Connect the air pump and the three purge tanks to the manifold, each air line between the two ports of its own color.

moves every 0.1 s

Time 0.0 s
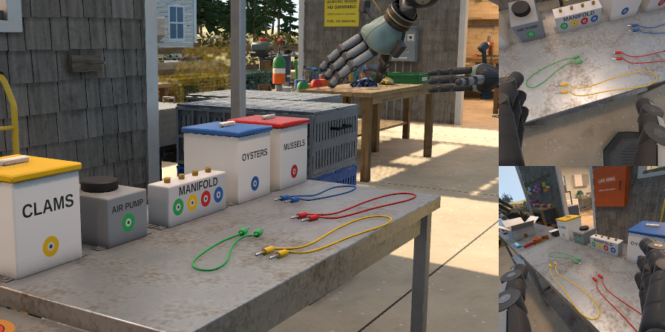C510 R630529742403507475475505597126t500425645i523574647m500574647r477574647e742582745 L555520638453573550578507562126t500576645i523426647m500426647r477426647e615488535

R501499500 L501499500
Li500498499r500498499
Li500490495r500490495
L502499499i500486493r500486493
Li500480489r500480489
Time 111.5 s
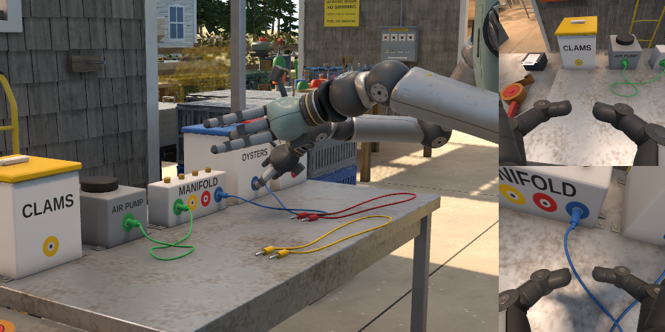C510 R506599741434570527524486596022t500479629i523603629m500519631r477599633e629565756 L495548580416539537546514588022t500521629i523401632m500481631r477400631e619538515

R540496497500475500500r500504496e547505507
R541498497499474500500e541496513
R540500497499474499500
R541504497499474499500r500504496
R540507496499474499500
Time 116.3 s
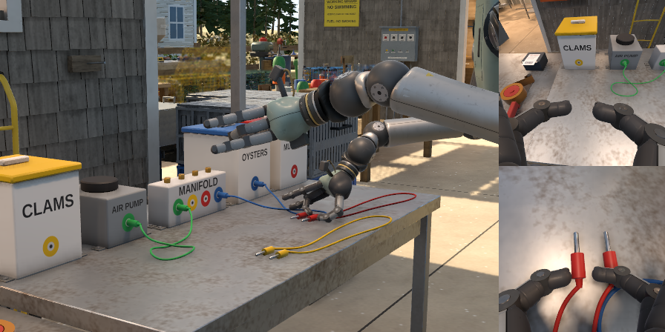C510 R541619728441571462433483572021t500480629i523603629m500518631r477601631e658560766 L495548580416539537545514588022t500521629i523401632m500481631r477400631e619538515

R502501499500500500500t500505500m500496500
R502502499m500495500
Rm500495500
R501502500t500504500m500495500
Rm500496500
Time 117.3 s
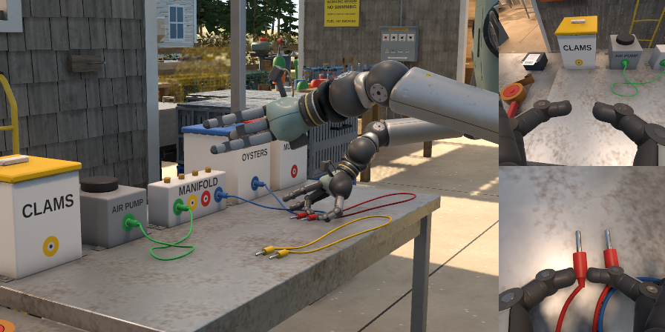C510 R541619728441571462433483572010t500485629i523598633m500512630r477597634e658560766 L495548580416539537545514588022t500521629i523401632m500481631r477400631e619538515

R501477501t500512493i500494505m500481489r500493505
R502471504500501500500t500508495i500494505m500487493r500493505
R502470510500504500500t500507496i500493505m500489494r500493504
R504472523500509500500i500493504r500493504
R507478535499513500500i500496503r500495503
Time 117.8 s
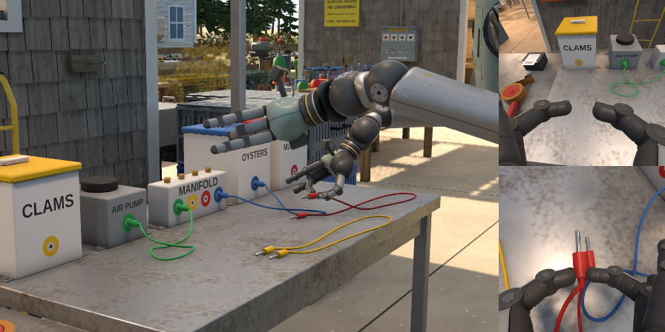C510 R542604735438571468440483578010t500485629i523588640m500512630r477586641e660555771 L495548580416539537546514588022t500521629i523401632m500481631r477400631e619538515

R508480546499517500500i500495503r500494503
R509483551500519500500i500495503
R508484554500521500500t500508495i500498501m500488493
R508485553500521500500i500499501r500497501
R508485553500521500500i500499501r500497501
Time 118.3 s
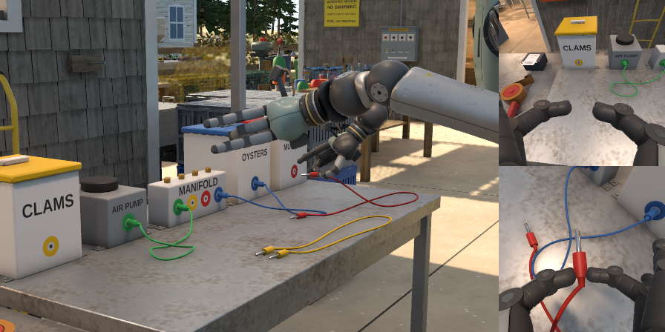C510 R546596763430571492473484595010t500485629i523586642m500512630r477580644e671547775 L495548580416539537546514588022t500521629i523401632m500481631r477400631e619538515

R509485553500521499500t500509494i500499500m500485491
R509489553500521499500t500511493i500502498m500483489
R508493553500521500500t500512493i500503498m500481488e504495502
R508500553500521500500t500514491i500499501m500479486
R508505553500520500500t500511494i500495503m500484490r500498501
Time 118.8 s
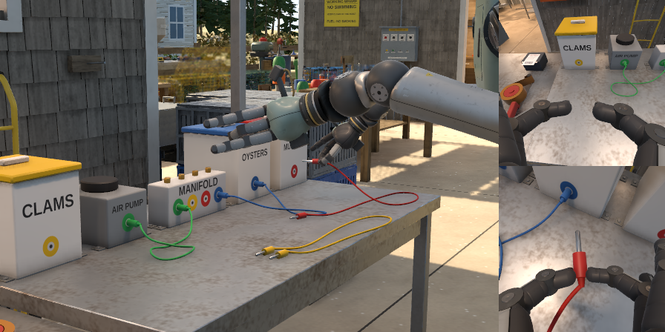C510 R550593793433572518511485598010t500485629i523586642m500512630r477578645e675544776 L495548580416539537546514588022t500521629i523401632m500481631r477400631e619538515

R508508553500520500500t500508495i500496502m500488493
R508508552500521499500i500500499e492503500
R507509553500521499500t500509494i500501499m500485491e487510496
R505509550500519500500t500511493i500499500m500483489r500501500e483517492
R501508541500515500500t500512492i500496502m500481487
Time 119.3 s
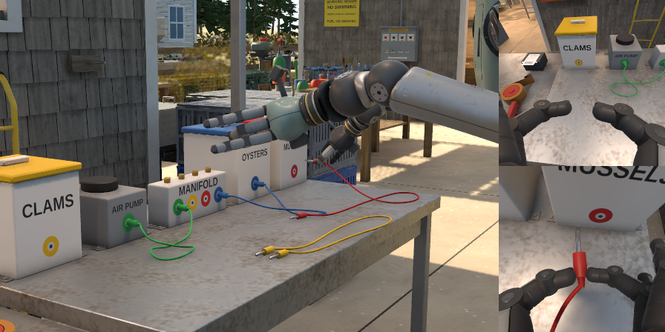C510 R553598822444573540545487588010t500485629i523583643m500512630r477577645e670549774 L495548580416539537545514588022t500521629i523401632m500481631r477400631e619538515

R496505533501511500500t500514491m500479486
R494503521501506500500t500515490i500496502m500477484
R494502509
R497500503500501500500t500514491m500479486r500499500
Rt500510493i500497501m500484490r500498500
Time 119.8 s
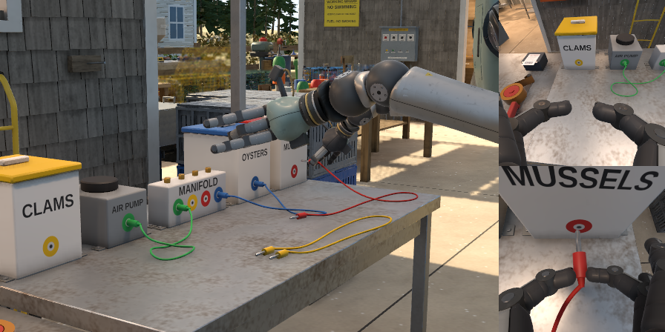C510 R550600830448573544552486584010t500485629i523578645m500512630r477577646e663550774 L495548580416539537545514588022t500521629i523401632m500481631r477400631e619538515

Rt500507496m500489494r500498501
Rr500499500
Rr500501500
Ri500501499
R500501500t500510494i500502499m500485491r500502499
R500506501500501499500m500484490
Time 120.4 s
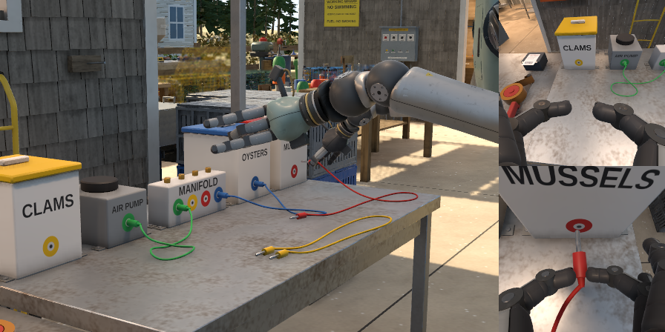C510 R550600830448573545553486584010t500485629i523577645m500512630r477577645e662551774 L495548580416539537545514588022t500521629i523401632m500481631r477400631e619538515

R498512503499502499500t500512493m500483489
R496517504499502499500
R495517505499502498500
R493511507500502499500
R491505507
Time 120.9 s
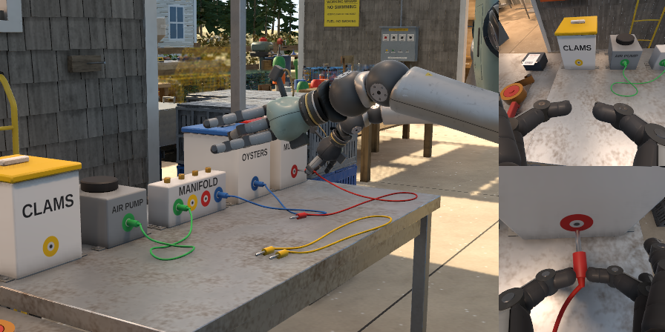C510 R547608833451575545555486582010t500485629i523578645m500512630r477578645e656553773 L495548580416539537545514588022t500521629i523401632m500481631r477400631e619538515

R491502507
R491499507
R492498506e487497503
R493498505e490497503
R495499504
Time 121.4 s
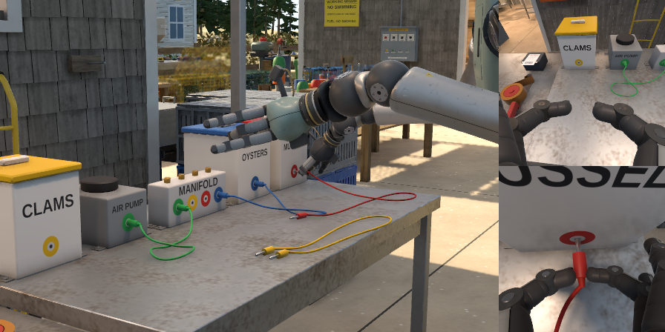C510 R542609836451575545555486582010t500485629i523578645m500512631r477578645e650552774 L495548580416539537545514588022t500521629i523401632m500481631r477400631e619538515

R495498504t500514491m500479486
R495499504t500516490m500476483
R496499503t500518488m500473480
R497499503t500520486m500471477
Rt500522484m500469474
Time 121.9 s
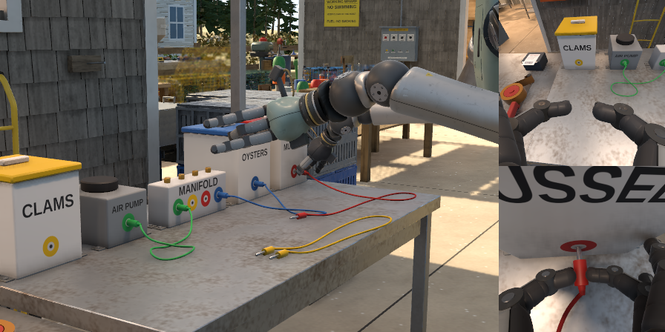C510 R540609837451575545555486582009t500485629i523578645m500512630r477578645e648552774 L495548580416539537545514588022t500521629i523401632m500481631r477400631e619538515

Rt500523483m500468472
hold
hold
Rt500513492m500481488
R501499501t500500499m500499500
R502499501t500499500m500500501
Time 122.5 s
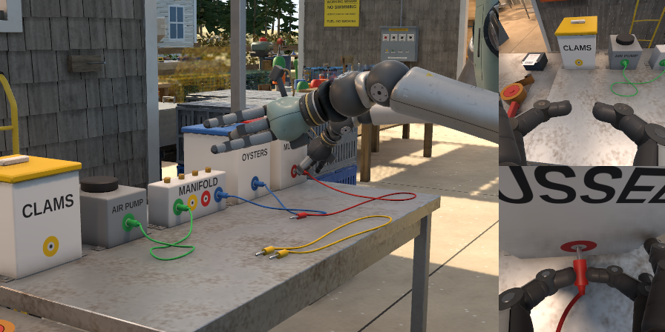C510 R540609837451575545555486582009t500485630i523578645m500511631r477578645e648552774 L495548580416539537545514588022t500521629i523401632m500481631r477400631e619538515

R503499500500501500500t500499500m500501500
R507501496500502500500t500499500m500502500
R511503493500503500500t500498500
R512503493500504500500t500496500m500504500
R510503494500504500500t500495500
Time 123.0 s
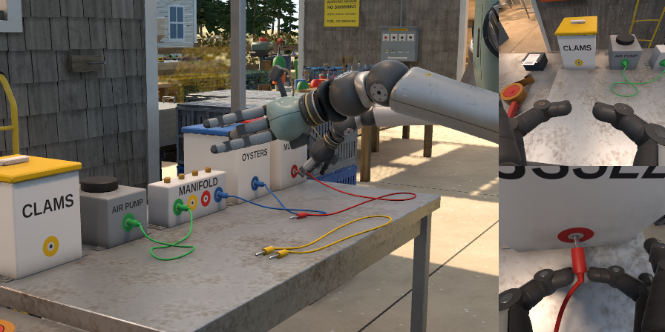C510 R544610836453575547559486580014t500482630i523578645m500514631r477578645e651553773 L495548580416539537545514588022t500521629i523401632m500481631r477400631e619538515

R506502496t500498500i500506497m500503500r500506497
Ri500515492r500513493
R501499499t500502499i500517491r500514492
Ri500516490r500514492
Rt500504499i500513490m500498499r500515489
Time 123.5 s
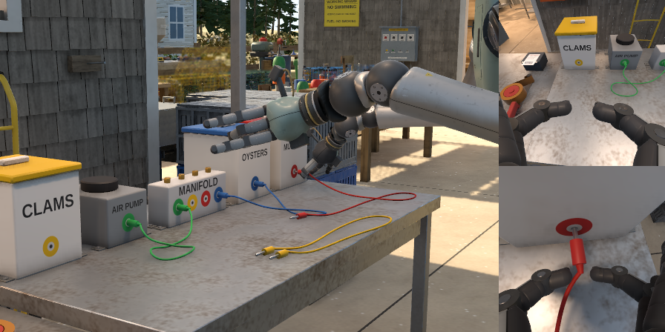C510 R545610835454575548560486579018t500481629i523594636m500516631r477591638e653554772 L495548580416539537545514588022t500521629i523401632m500481631r477400631e619538515

Rt500506500m500495500
R502499499
Rm500495500
Rt500504499m500495500
Rt500504499m500495500
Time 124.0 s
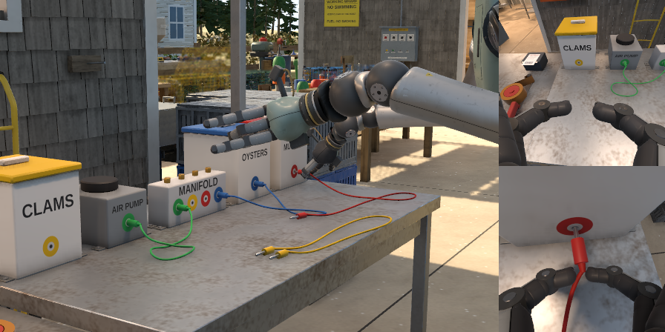C510 R545610834454575548560486579009t500485630i523602629m500511631r477602629e653554772 L495548580416539537545514588022t500521629i523401632m500481631r477400631e619538515

Rt500505499m500499500
Rt500501499m500498499
Rt500508494i500497503m500487492r500497503
Rt500512492i500494505m500481488r500494505
Rt500511492r500494505
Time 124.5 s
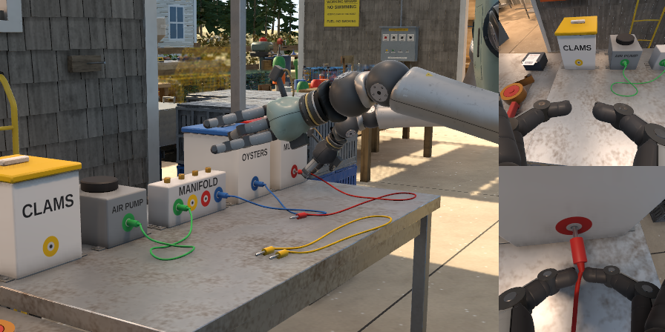C510 R545610835454575548560486579003t500487629i523601631m500508630r477600631e653554772 L495548580416539537545514588022t500521629i523401632m500481631r477400631e619538515

Rt500511494i500494505m500483489r500494505
R500498500t500511494i500494505m500483489r500494505
R499498500t500511493i500493505m500482488r500493505
R498499500t500512493i500496503m500481487r500493505
R495499503i500499501
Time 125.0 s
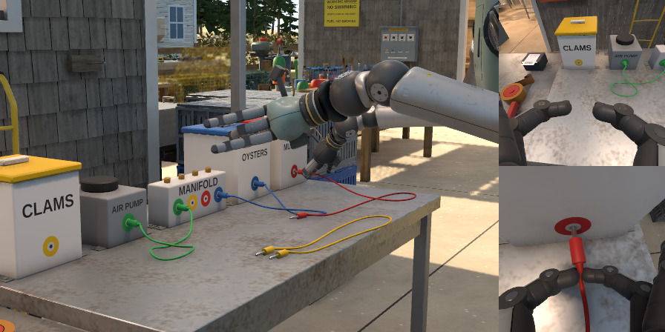C510 R545611835454575548560486579001t500489628i523591638m500507630r477591638e652554772 L495548580416539537546514588022t500521629i523401632m500481631r477400631e619538515

R492498505t500512492i500499500m500480486r500496502
R491498506t500513492i500500499r500498501
R490498507i500501499m500479485
R488497509t500513492m500478485r500499501
R486496510r500498501
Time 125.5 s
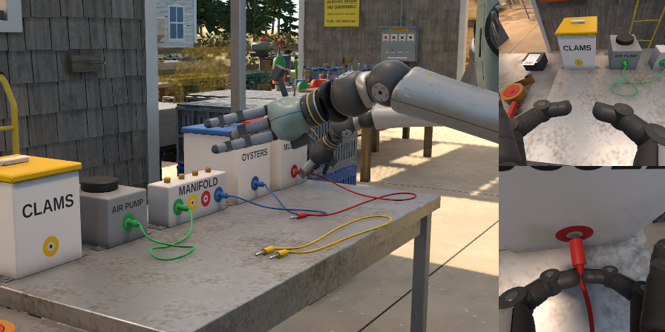C510 R543611836455575548560486579000t500489627i523589640m500507629r477588640e648554772 L495548579416539537546514588022t500521629i523401632m500481631r477400631e619538515

R486497510t500514492i500504497m500477485e485495503
R488496509t500514491m500477484
R489495509r500499500
R490495508
R493494506t500515492i500503498m500476484r500499501
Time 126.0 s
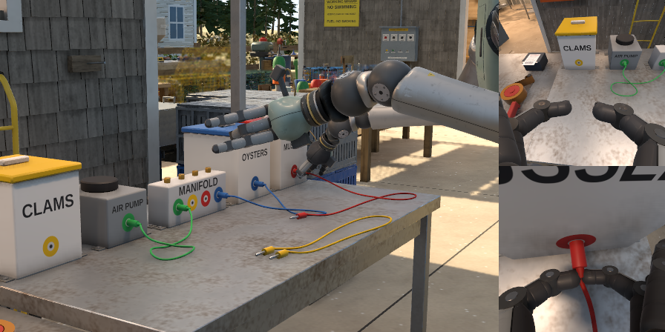C510 R541612837455575548560485579000t500490626i523589640m500507627r477585642e645553773 L496548579416539537546514588022t500521629i523401632m500481631r477400631e619538515

R497494503
R500495501i500502498m500475483r500498501
R502495499t500516491m500474482
R501495499
R500496500t500517489i500502499m500473479r500499501
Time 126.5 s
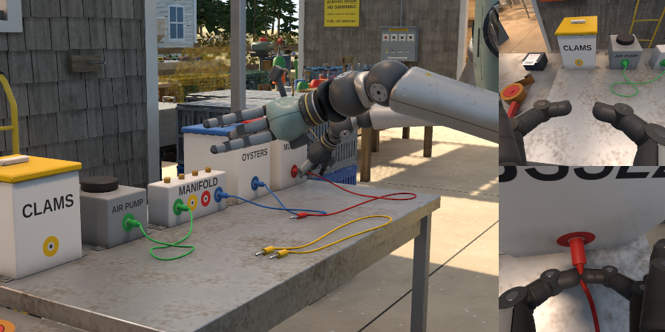C510 R541611837454575548560486579000t500490627i523587641m500506629r477582643e648553773 L495548580416539537545514588022t500521629i523401632m500481631r477400631e619538515

Rt500517488m500472478r500499501
Rt500518487i500503498m500472476r500498501
Ri500503498
R500497500t500512491i500504497m500480484r500504497
R501497499t500500498i500508494m500497496r500514492
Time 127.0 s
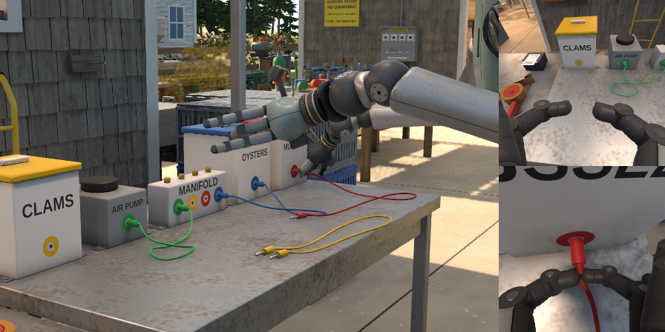C510 R542611837454575548560486579000t500490628i523590639m500506629r477583643e648553773 L495548580416539537545514588022t500521629i523401632m500481631r477400631e619538515

Rt500491501i500512490m500511501r500517489
R501497499t500490501i500512490m500513501r500516489
R503494499t500490501m500514501r500511491
R505491498t500493501i500508493m500508501
R507485494500499500500t500498501i500507494m500502501
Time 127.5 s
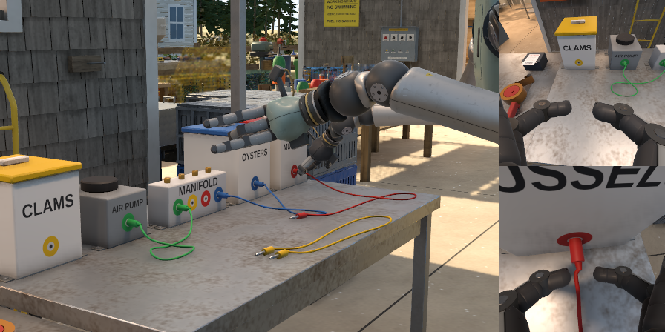C510 R543608836454575548560486579024t500478629i523599632m500520630r477602630e650553773 L495548580416539537545514588022t500521629i523401632m500481631r477400631e619538515

R508481487500497500500i500504496
R507481475500491500500t500502500i500503497e518496503
R504485463499485501500i500501499m500499500e522495503
R501490452499479501500t500501500
R500494445500476501500
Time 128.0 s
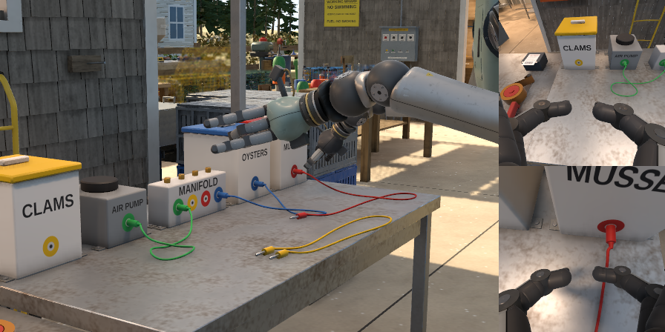C510 R545600818443574535538486591022t500480629i523603629m500519631r477603629e660552774 L495548580416539537546514588022t500521629i523401632m500481631r477400631e619538515

R499495442500474501500
R498495442499474501500e515495501
R498496442499474501500e510494502
R499497442499474501500e507496502
R498499443499474502500e502498501
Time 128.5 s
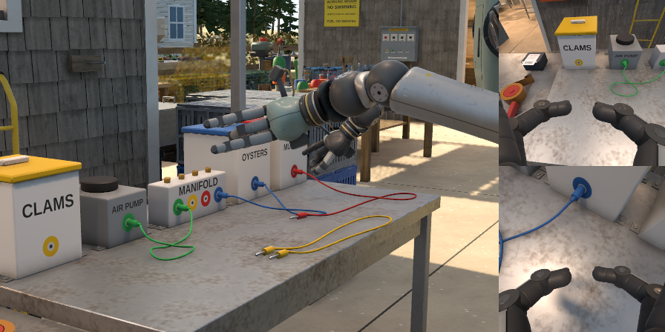C510 R544598785432573504492487599022t500480629i523603629m500519631r477603629e668550774 L495548580416539537545514588022t500521629i523401632m500481631r477400631e619538515

R498502442499474502500
R498504444499474501500
R498506443499474501500
R497506445500475501500
R497507446500476501500
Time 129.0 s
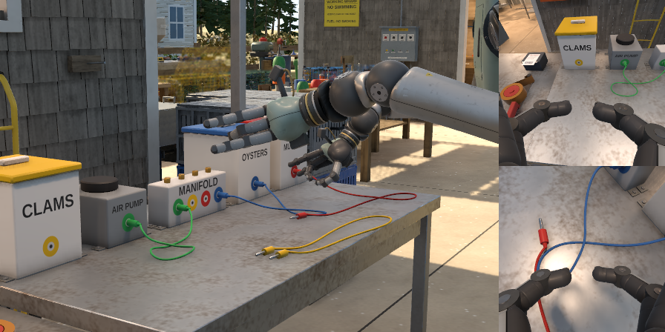C510 R542601754436572472447486584022t500480629i523603629m500519631r477603629e664551774 L495548580416539537545514588022t500521629i523401632m500481631r477400631e619538515

R496508455499481501500
R495510464499485501500
R496509479499492501500
R497507490500497500500
R499504497500499500500
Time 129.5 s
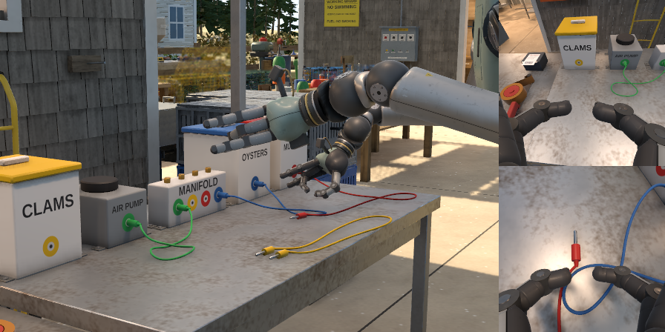C510 R540606740442571460433486573022t500480629i523603629m500519631r477603629e656555771 L495548580416539537545514588022t500521629i523401632m500481631r477400631e619538515

hold
hold
R501499500
hold
R499503498
R496507496500501500500
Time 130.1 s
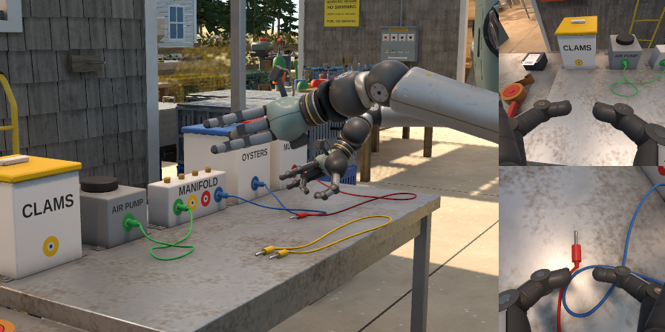C510 R539607739442571460433486573022t500480629i523603629m500519631r477603629e656555771 L495548580416539537545514588022t500521629i523401632m500481631r477400631e619538515

R493512493
R491517491500502500500
R490518491
R492515492
R495509495
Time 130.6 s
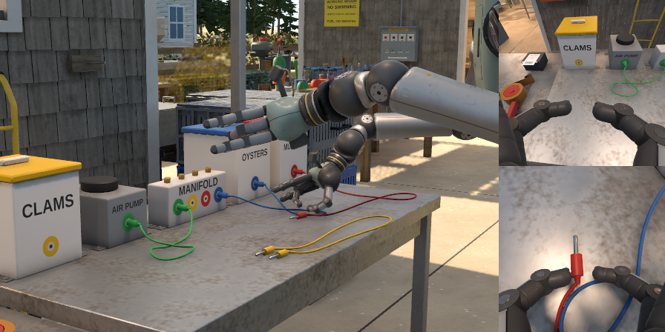C510 R534616735441571461434486574022t500480629i523603629m500519631r477603629e652560766 L495548580416539537545514588022t500521629i523401632m500481631r477400631e619538515

R498505497
hold
R501500500
hold
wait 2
R501501500
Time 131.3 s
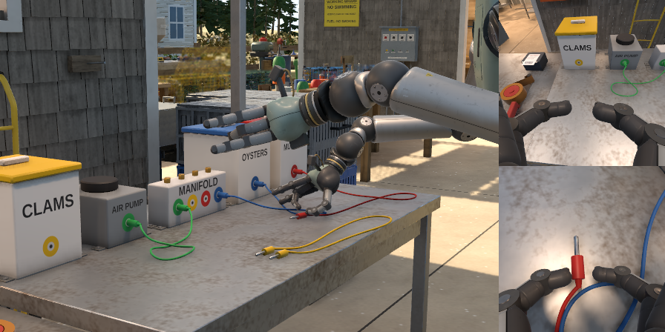C510 R534617734441571461434486574022t500480629i523603629m500519631r477603629e651561765 L495548580416539537545514588022t500521629i523401632m500481631r477400631e619538515

R501503500
R501505500
R501505500
R501504500
R501504500
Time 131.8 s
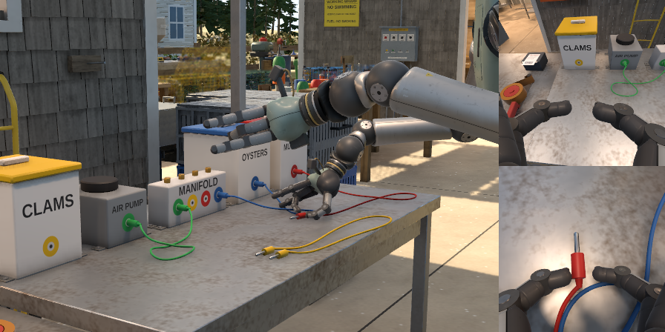C510 R534620734441571461434486574022t500480629i523603629m500519631r477603629e651562765 L495548580416539537545514588022t500521629i523401632m500481631r477400631e619538515

R501505500
R501505500
R501499500
hold
R500499501
